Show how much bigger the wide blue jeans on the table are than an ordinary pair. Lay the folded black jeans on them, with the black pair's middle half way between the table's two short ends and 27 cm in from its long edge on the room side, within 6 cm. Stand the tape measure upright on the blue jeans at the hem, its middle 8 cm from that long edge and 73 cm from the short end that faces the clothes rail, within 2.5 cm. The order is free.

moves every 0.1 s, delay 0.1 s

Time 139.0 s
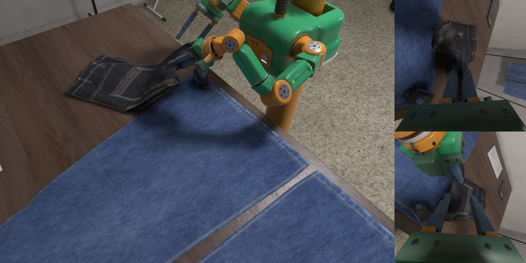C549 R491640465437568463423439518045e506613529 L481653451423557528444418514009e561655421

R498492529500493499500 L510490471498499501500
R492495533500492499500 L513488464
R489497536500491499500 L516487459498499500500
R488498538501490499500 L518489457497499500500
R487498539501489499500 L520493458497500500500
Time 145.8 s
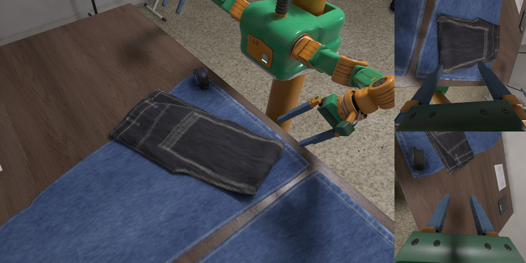C549 R478635508461571441420442484045e504636570 L562651379438576520431436534080e602628413

hold
hold
hold
hold
hold
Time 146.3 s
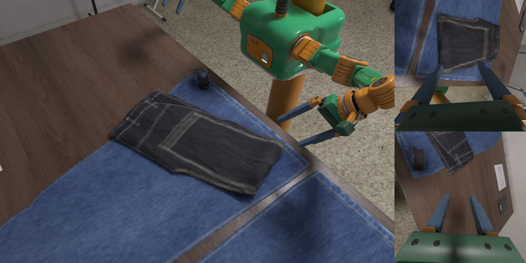C549 R478635508461571441420442484045e504636570 L562651379438576520431436534080e602628413

done
